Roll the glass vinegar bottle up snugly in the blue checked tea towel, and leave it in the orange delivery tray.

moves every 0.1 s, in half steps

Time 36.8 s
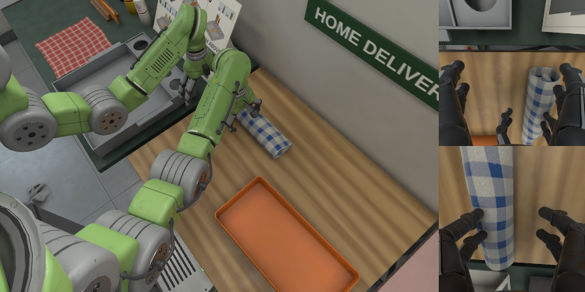C562 R500695378509599506421511440075t518454646i518545647m482545647r482453646e467630301 L469684400500600500580500560126t518575647i518426646m482426646r482574647e413640350

R549522532
R545526531
R537518525
R525510517
R515506510
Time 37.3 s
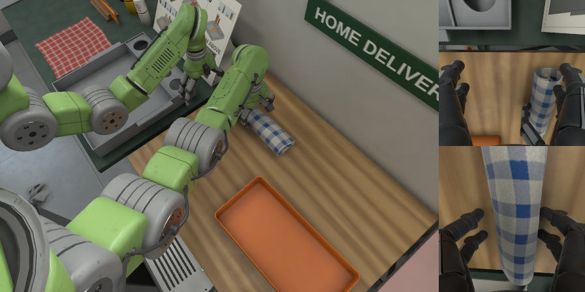C562 R510700385508600505421510440075t518454647i518545647m482546647r482454647e475620312 L469684400500600500580500560126t518575647i518426646m482426646r482574647e413640350

R508502502
R502506496
R499510497
hold
R499500497
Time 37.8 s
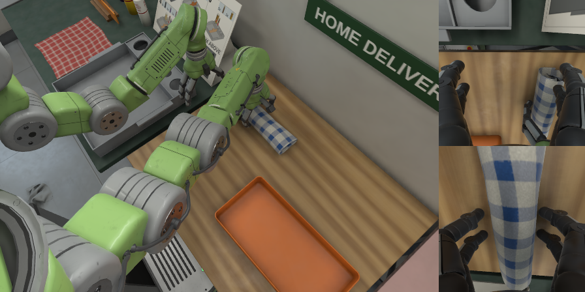C562 R511702386508599506421510440075t518454647i518545647m482546647r482454647e476619314 L469684400500600499580500560126t518575647i518426646m482426646r482574647e413640350

hold
Rt500503500i500497500m500497500r500503500
Rt500508500i500492500m500492500r500508500
Rt500512500i500488500m500488500r500512500
Rt500512500i500488500m500488500r500512500
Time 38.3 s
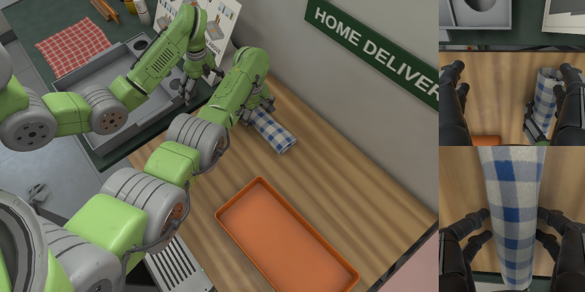C562 R511702386508599506421510440058t518464647i518537647m482538647r482463647e476619314 L469684400500600499580500560126t518575647i518426646m482426646r482574647e413640350

Rt500512500i500488500m500488500r500512500
Rt500512500i500488500m500488500r500512500
Rt500502499i500497499m500497499r500502499
Rt500513496i500480495m500480495r500518495
Rt500524492i500465488m500465488r500533489
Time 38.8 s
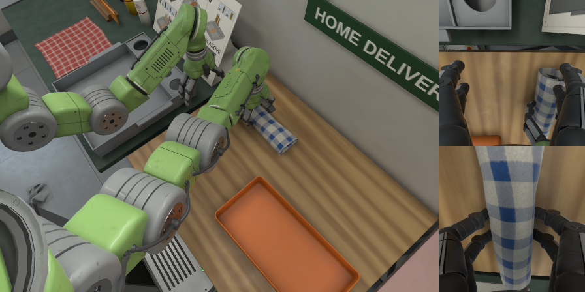C562 R511702386508599506421510440053t518466647i518535647m482535647r482466646e476619314 L469684400500600499580500560126t518575647i518426646m482426646r482574647e413640350

Rt500532489i500456483m500456483r500543483
hold
hold
hold
hold
R500496496
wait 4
R500470496
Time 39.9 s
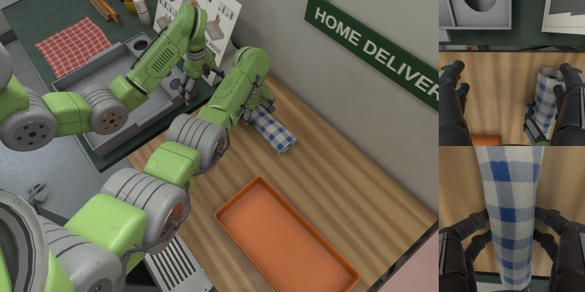C562 R511702385508599506421510440052t518467647i518535647m482535647r482467646e476619313 L469684400500600499580500560126t518575647i518426646m482426646r482574647e413640350

R500442496
R499416497
R497400492
R501402474498500504500
R509420449496500505500
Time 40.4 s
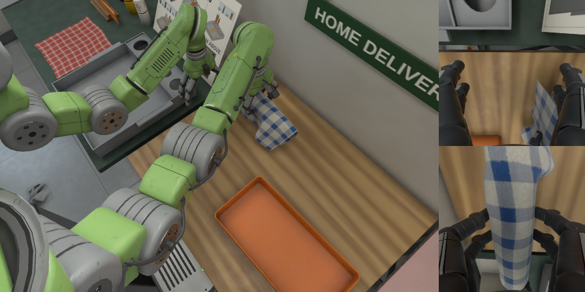C562 R512680382507600506420509440052t518467647i518535647m482535647r482467646e475619309 L469684400500600499580500560126t518575647i518426646m482426646r482574647e413640350

R515452423492498507500
R519480405491496509500
R519494396490498511500
R519496396490498511500
R519498396490496511500
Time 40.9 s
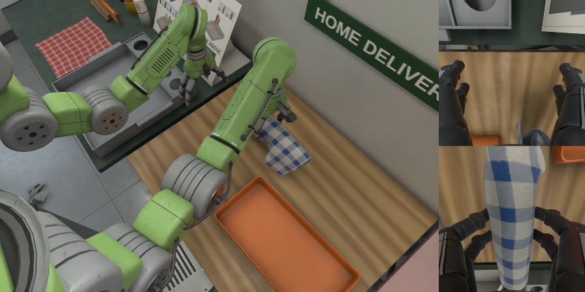C562 R516676356499600500422499438052t518467647i518535647m482535647r482466646e475624294 L469684400500600499580501560126t518575647i518426646m482426646r482574647e413640350

R519498396490496511500
R519498396490498511500
R519498396489498510500
R519500396489498510500
R521500397490498511500
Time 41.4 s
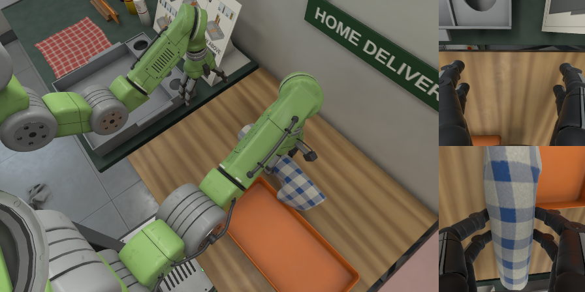C562 R521676328490599492424487437052t518467647i518535647m482535647r482466646e474624279 L469684400500600499580501560126t518575647i518426646m482426646r482574647e413640350

R521498397490496511500
R517498400489496510500
R517502406489498508500
R516506412492498507500
R513512422
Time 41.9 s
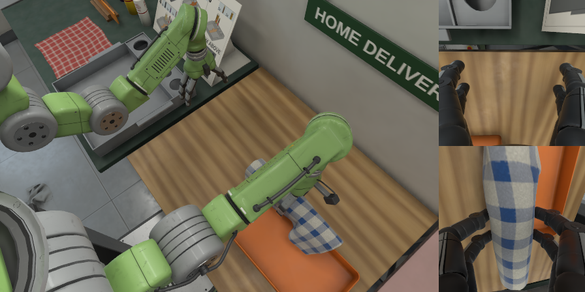C562 R526677303482597485426477436052t518467647i518535647m482535647r482466646e474621269 L469684400500600499580500560126t518575647i518426646m482426646r482574647e413640350

R510518434496500503500
R509520444
R506518456
R503510475
hold
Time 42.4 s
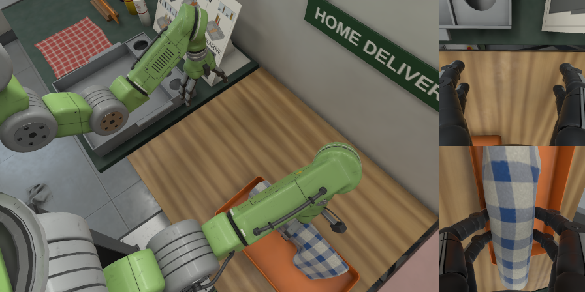C562 R528682291481597485427476437052t518467647i518535647m482535647r482466646e472623264 L469684400500600500580500560126t518575647i518426646m482426646r482574647e413640350

R498496499
hold
hold
hold
hold
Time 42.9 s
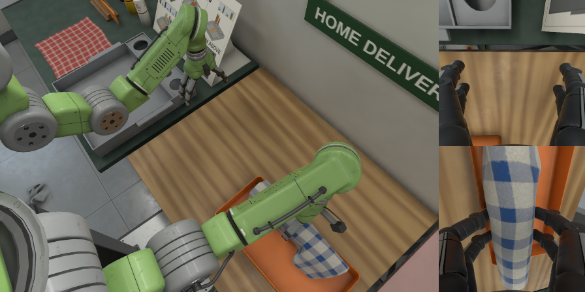C562 R528682291482597484427476437052t518467647i518535647m482535647r482466646e472623264 L469684400500600500580500560126t518575647i518426646m482426646r482574647e413640350

R497498501
hold
hold
hold
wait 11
R492518494
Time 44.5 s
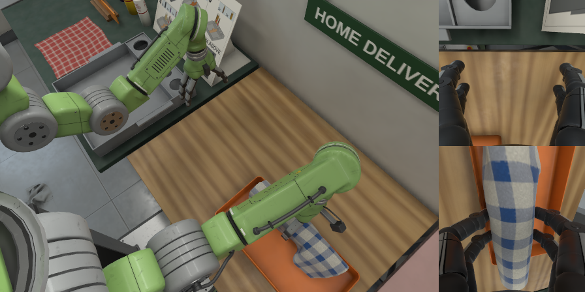C562 R528682292482597484427476437052t518467647i518535647m482535647r482466646e472623264 L469684400500600500580500560126t518575647i518426646m482426646r482574647e413640350

R486540489
R475552479
R469550472
R466546470
R468536474
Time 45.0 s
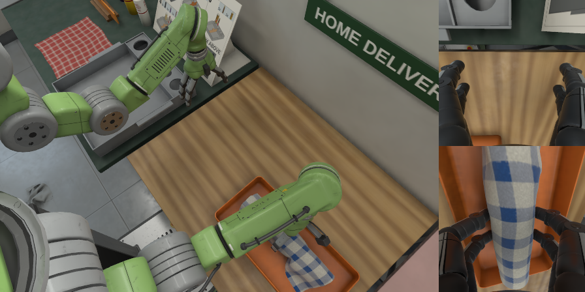C562 R521696286482597484427476437052t518467647i518535647m482535647r482466646e465631259 L469684400500600500580500560126t518575647i518426646m482426646r482574647e413640350

R471528477
R476522480
R479514483
R485510486i500457484m500458484r500542484
R491506491t500522494i500467490m500468490r500532490
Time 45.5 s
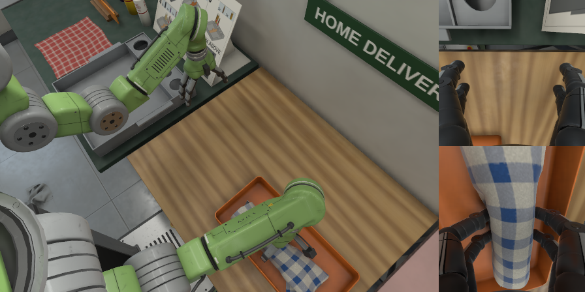C562 R516701281482597485427476436052t518467646i518535647m482535647r482466646e459634256 L469684400500600500580500560126t518575647i518426646m482426646r482574647e413640350

Rt500506499i500488498m500488498r500510498
Rt500494500i500504500m500504500r500495500
Rt500492500i500506500m500506500r500492500
Rt500492500i500507500m500507500r500492500
Rt500496500i500505500r500495500
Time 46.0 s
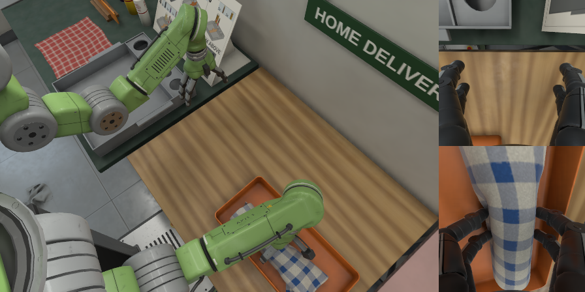C562 R515702281482597484427476437065t518459647i518540647m482540647r482460646e458634256 L469684400500600500580500560126t518575647i518426646m482426646r482574647e413640350

Rt500499500i500501500m500502500r500499500
Rt500501500
Rm500499500
R498498499
hold
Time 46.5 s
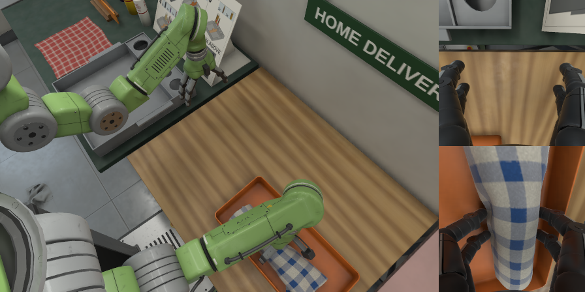C562 R515702281482597484427476437067t518459647i518541647m482541647r482459646e458634256 L469684400500600500580500560126t518575647i518426646m482426646r482574647e413640350

hold
hold
hold
R498482499t500499500i500501500m500501500r500499500
R498460499t500497500i500503500m500503500r500497500
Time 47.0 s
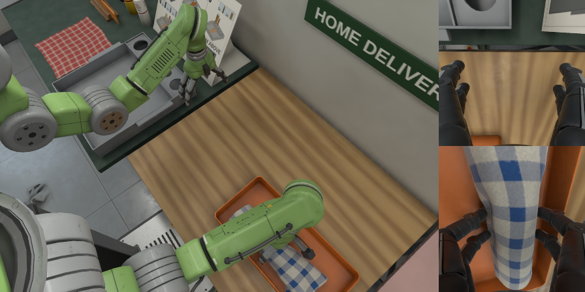C562 R515701281482597484427476437067t518459647i518541647m482541647r482459646e458634256 L469684400500600500580500560126t518575647i518426646m482426646r482574647e413640350

R500442500
R503430504r500498500
R509428509
R517432515
R524442520
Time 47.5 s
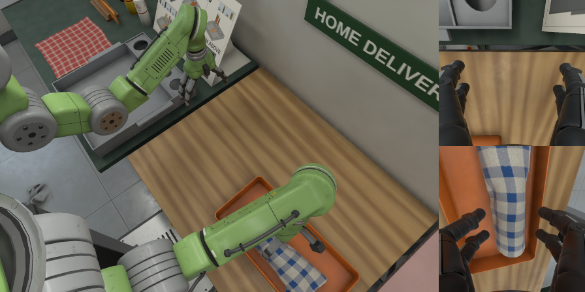C562 R518683283482597484426476437072t518456647i518544647m482544647r482456646e460625257 L469684400500600500580500560126t518575647i518426646m482426646r482574647e413640350

R526452524e534478521
R524460523
R520468519
R511480510
hold
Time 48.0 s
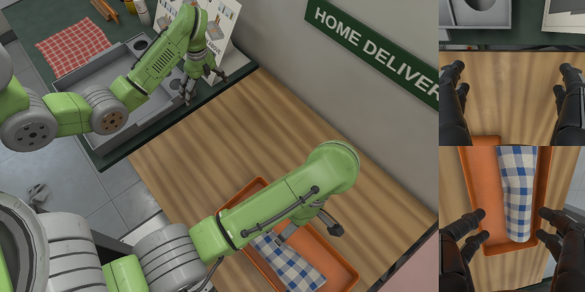C562 R524673288482597484427476437072t518456647i518544647m482544647r482456646e468619261 L469684400500600500580500560126t518575647i518426646m482426646r482574647e413640350

hold
hold
hold
hold
hold
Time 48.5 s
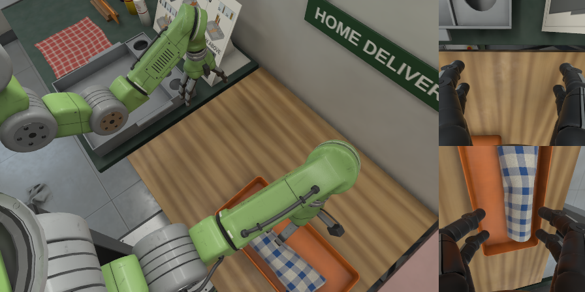C562 R524673288482597484427476437072t518456647i518544647m482544647r482456646e468619261 L469684400500600500580500560126t518575647i518426646m482426646r482574647e413640350

hold
hold
hold
hold
hold
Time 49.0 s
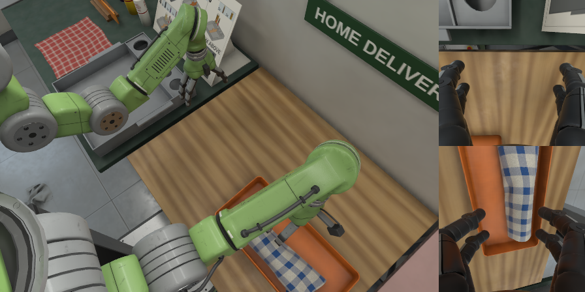C562 R524673288482597484427476437072t518456647i518544647m482544647r482456646e468619261 L469684400500600500580500560126t518575647i518426646m482426646r482574647e413640350

hold
hold
hold
hold
hold
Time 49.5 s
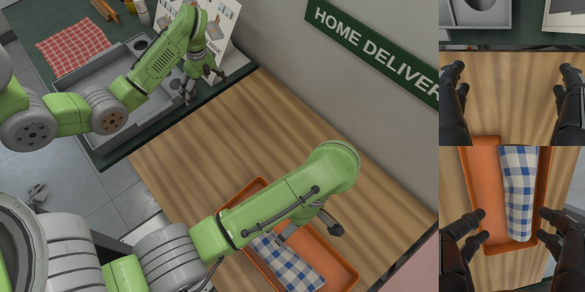C562 R524673288482597484427476437072t518456647i518544647m482544647r482456646e468619261 L469684400500600500580500560126t518575647i518426646m482426646r482574647e413640350

hold
hold
hold
hold
hold
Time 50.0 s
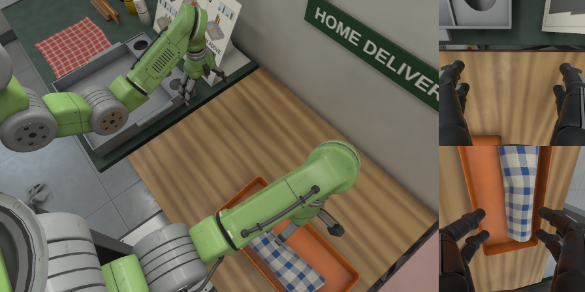C562 R524673288482597484427476437072t518456647i518544647m482544647r482456646e468619261 L469684400500600500580500560126t518575647i518426646m482426646r482574647e413640350

done
